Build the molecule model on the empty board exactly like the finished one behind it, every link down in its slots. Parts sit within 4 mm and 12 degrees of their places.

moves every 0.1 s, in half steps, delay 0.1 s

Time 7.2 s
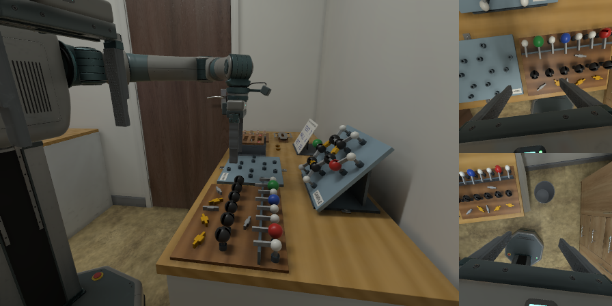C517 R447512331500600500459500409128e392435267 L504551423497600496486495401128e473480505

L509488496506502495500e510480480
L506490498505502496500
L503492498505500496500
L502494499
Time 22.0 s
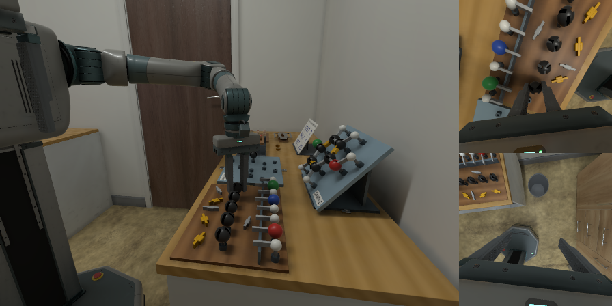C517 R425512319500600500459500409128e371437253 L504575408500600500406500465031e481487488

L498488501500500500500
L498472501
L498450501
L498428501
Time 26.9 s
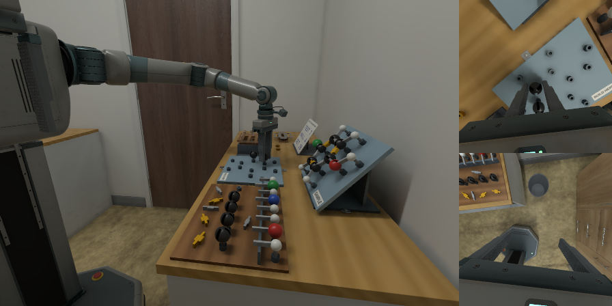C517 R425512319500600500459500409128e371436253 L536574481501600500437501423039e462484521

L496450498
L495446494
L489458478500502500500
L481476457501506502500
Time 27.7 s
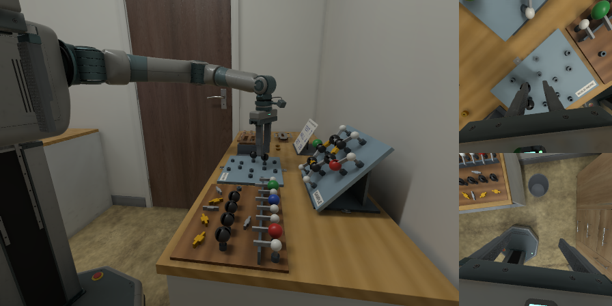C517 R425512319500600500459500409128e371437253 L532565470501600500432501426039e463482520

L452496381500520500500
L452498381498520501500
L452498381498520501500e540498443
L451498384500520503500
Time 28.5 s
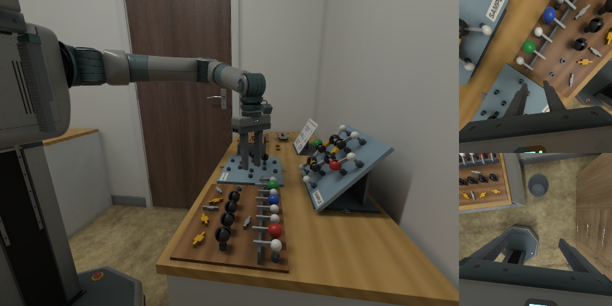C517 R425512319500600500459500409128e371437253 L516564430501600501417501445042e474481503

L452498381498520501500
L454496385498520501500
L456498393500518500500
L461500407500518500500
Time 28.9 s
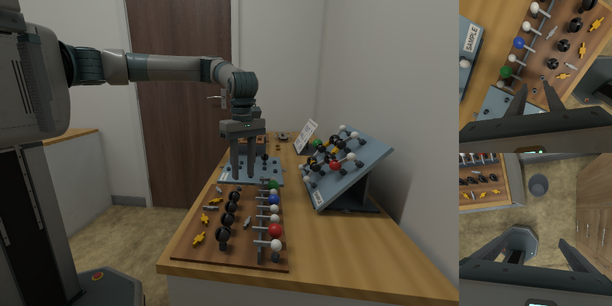C517 R425512319500600500459500409128e371436253 L507564410500600500411500455042e481481489

L470512430500514500500
L480524453498510501500e513512450
L487540475
L493546490
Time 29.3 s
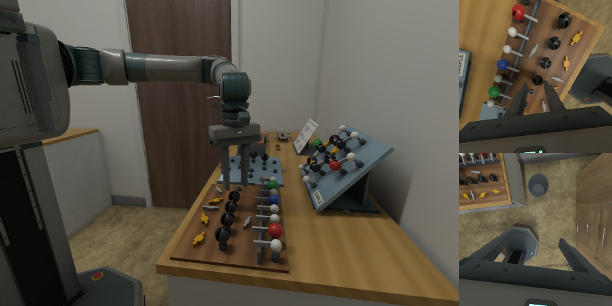C517 R425512319500600500459500409128e371437253 L502566396500600501407500463042e484483478

L496542498
L498530501
L500516500
hold
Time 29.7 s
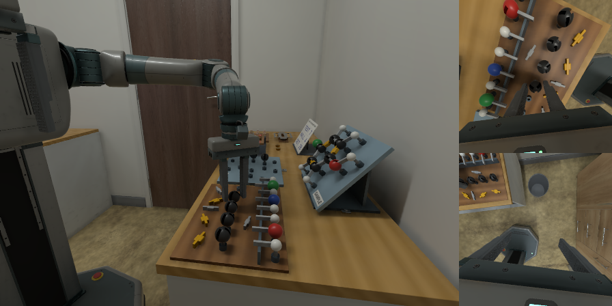C517 R425512319500600500459500409128e371437254 L501574395500600500407500464042e484486476

hold
hold
L498498501500500500496
hold
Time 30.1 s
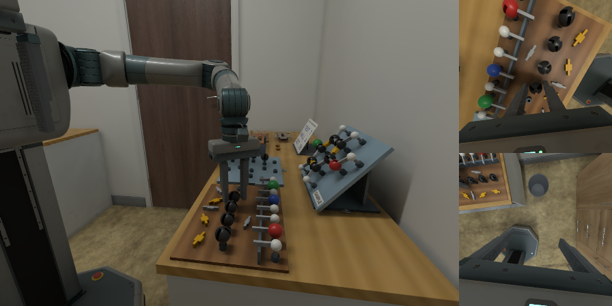C517 R425512319500600500459500409128e371437254 L501575395500600500407500464042e484487476

L498498501500500500496
hold
L497498500500500500496
hold
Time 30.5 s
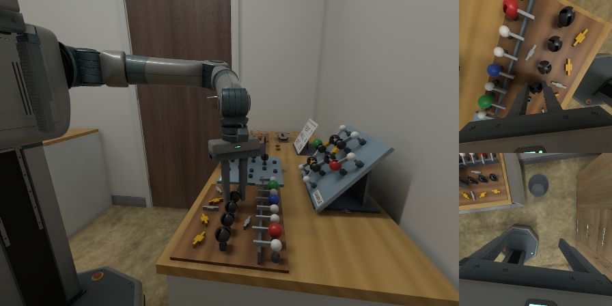C517 R425512319500600500459500409128e371437254 L502575395500600500407500464032e484487476

L497498500500500500496
hold
L497494500
L497480500
L497462500
L497438502
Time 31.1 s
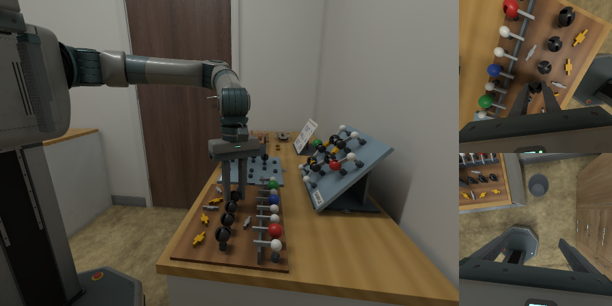C517 R425512319500600500459500409128e371437254 L502574395500600500407500464031e484486476

L498422507
L499424523502498499500
L503438545502494499500e491466534
L506462575500488500500e480474564
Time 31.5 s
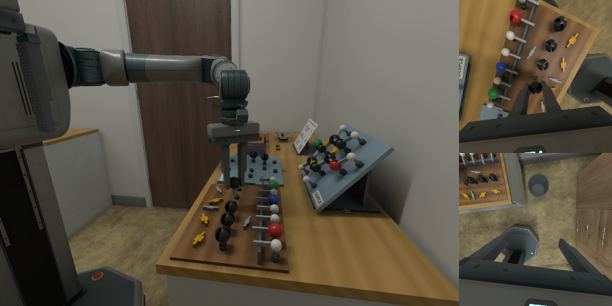C517 R425512319500600500459500409128e371437254 L501563396500600500407500464031e484481478

L508482601500484500500
L510494617500480500500
L511498622502480499500
L511498622502480499500
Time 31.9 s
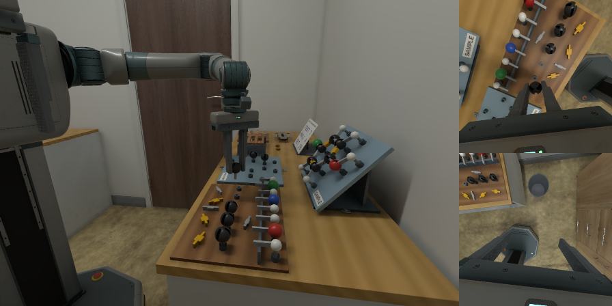C517 R425512319500600500459500409128e371437253 L503558411500600500410500456031e480478492

L511498622502480499500
L509498623500480500500
L509498623500480500500e445500583
L509498623503480500500e446496575
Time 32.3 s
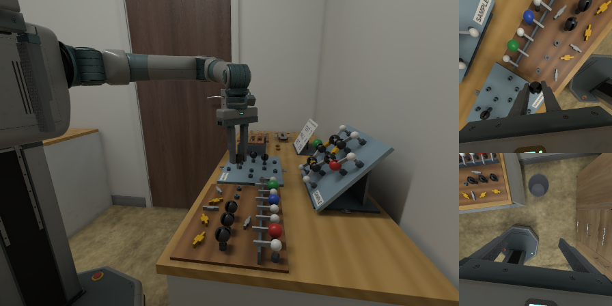C517 R425512319500600500459500409128e371437253 L506558432501600500416501446031e471479509

L511498622503480500500
L511498622502480499500
L511502622502480499500
L509514623502480499500
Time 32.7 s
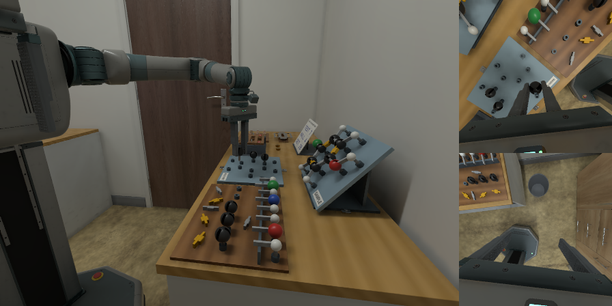C517 R425512319500600500459500409128e371437253 L508558453500600501423501436031e461479523

L509530620502480499500
L508544611502480499500
L508550598502482499500
L505542574502486499500
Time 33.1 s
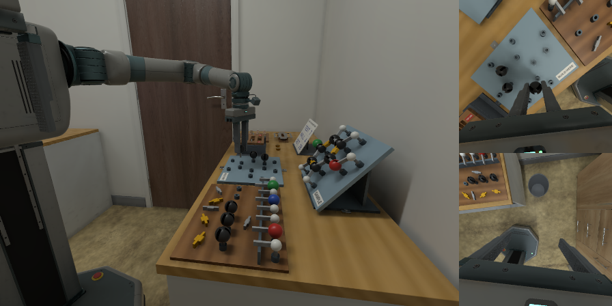C517 R425512319500600500459500409128e371437253 L510563474501600501431501427031e450481533

L503530550502490499500
L501514524502494499500
hold
L498498501
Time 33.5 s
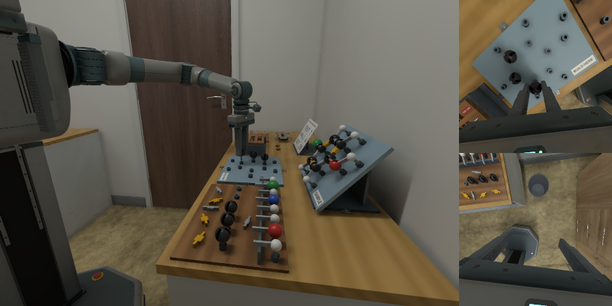C517 R425512319500600500459500409128e371437253 L511569484501600502437502423031e446482536

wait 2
L497498500
L496498498500500497500
L496502498501500494500
L496504498
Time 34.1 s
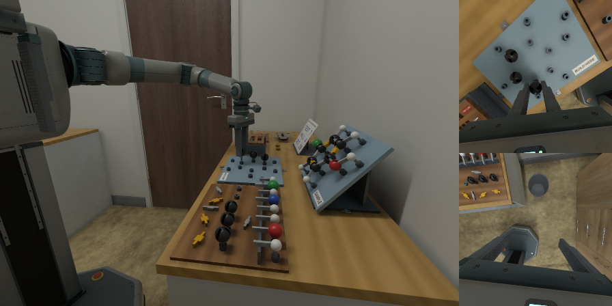C517 R425512319500600500459500409128e371437253 L511570485501600502437502422031e446482536

L497508500
L497508500
L499510498
L499510498
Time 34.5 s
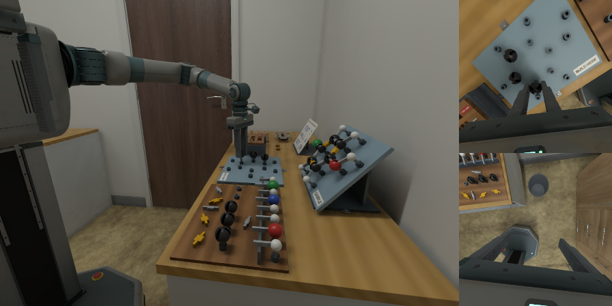C517 R425512319500600500459500409128e371437253 L511571485503600502437504422031e446483537

L499508498
L497508500
L497506500
hold
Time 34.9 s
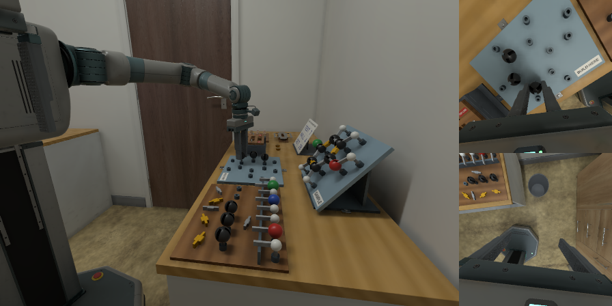C517 R425512319500600500459500409128e371437253 L511573485503600502437504422031e446483537

hold
hold
L497498500500500500510
L497498500500500500508
hold
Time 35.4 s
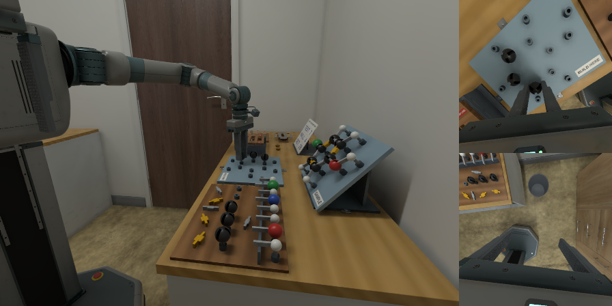C517 R425512319500600500459500409128e371437253 L511574485503600502437504422039e446483536

hold
L499488498
L499472498
L499456498
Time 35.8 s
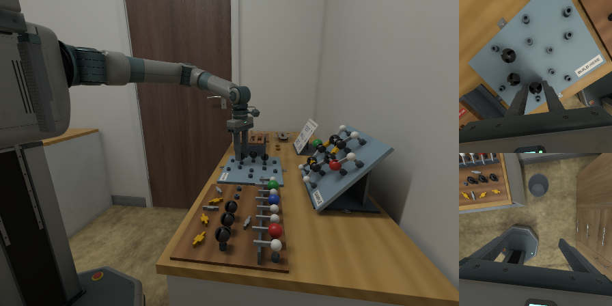C517 R425512319500600500459500409128e371437253 L511574485503600502437504422039e446483536

L499448498
L496454485500498500500
Re503504500 L494468465500494500500e518488487
L491484437500492500500
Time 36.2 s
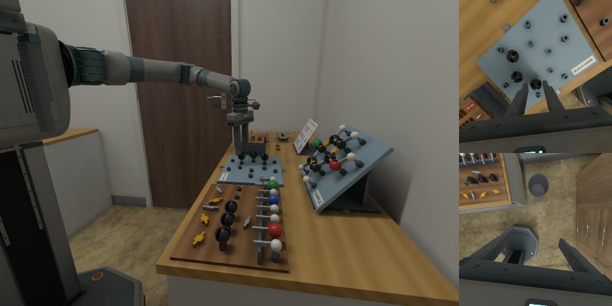C517 R425512319500600500459500409128e371437253 L511566484503600502437504422039e445482537

L488492410498488501500
L485496389498484501500
L484498378498482501500
L486498374498482501503
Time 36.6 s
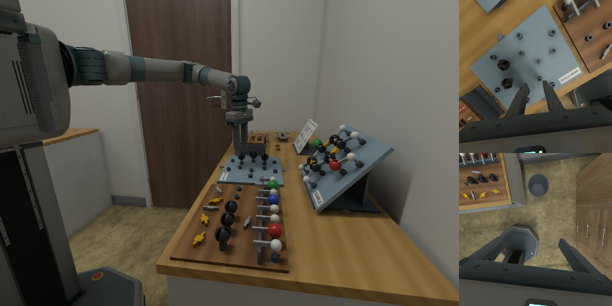C517 R425512319500600500459500409128e371437253 L509565471503600502443503418039e452481532

L483498373498484501500e571498425
L483498373498484501500
L483496373498482501500
L485496372498482501500
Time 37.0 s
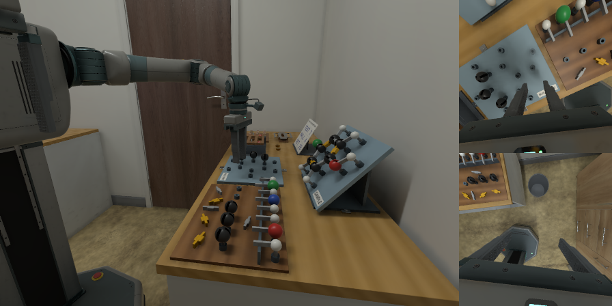C517 R425512319500600500459500409128e371437253 L507565449502600502452503413042e463481520

L483496373498482501500
L483498373498484501500e559500401
L483498373498484501500e555500397
L484498375498482501500e552498392
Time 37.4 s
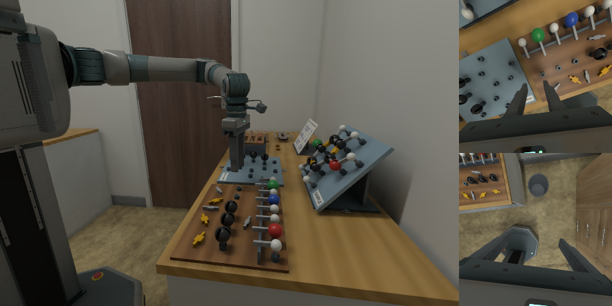C517 R425512319500600500459500409128e371437253 L504565427501600502461502408042e474481504

L484498375498482501500
L484498375497482500500
L486496374497482500500
L485498379497484500500
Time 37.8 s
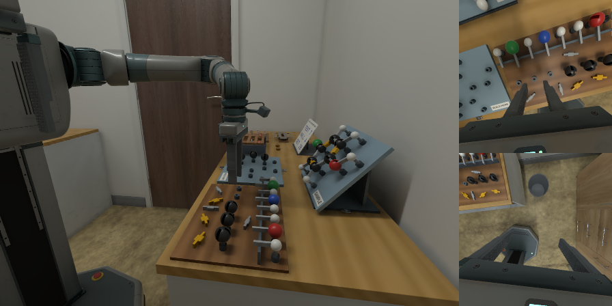C517 R425512319500600500459500409128e371437253 L502564405500600501471501404042e482481486

L485498389497484500500
L488506410499486498500
L491518437499488498500e510512436
L494532462e505518456
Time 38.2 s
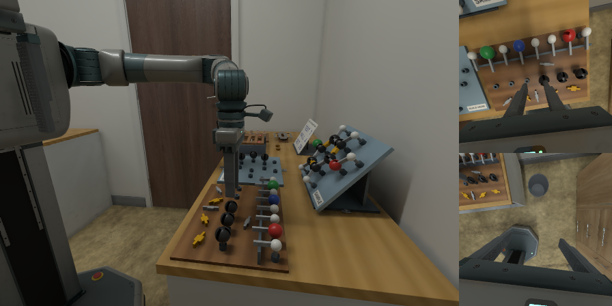C517 R425512319500600500459500409128e371437253 L500565386500600501481500402042e486483469

L497544482e502524476
L498546497e500526487
L500536500
L498522501
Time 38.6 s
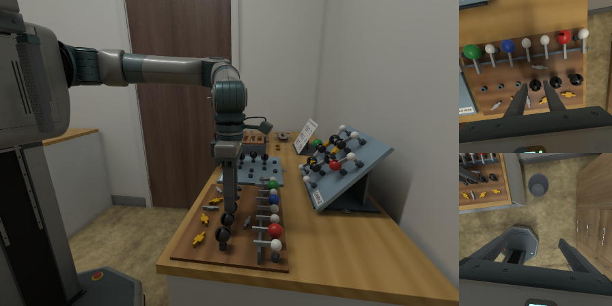C517 R425512319500600500459500409128e371437253 L499572381500600500484500401042e486486463

hold
hold
hold
hold
